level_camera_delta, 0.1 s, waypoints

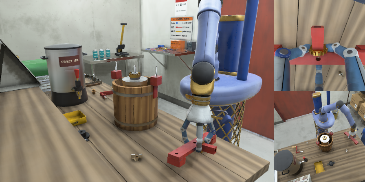R 201 407 629, -4 99 -13, -96 -8 -28, 44, tips 0 -30 145, 23 10 145, -31 16 147. Base. Camera 1266, -1 31 95, 100 2 0

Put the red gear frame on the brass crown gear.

R476467518493483507486t500519492i472494486m534481482 B500500500
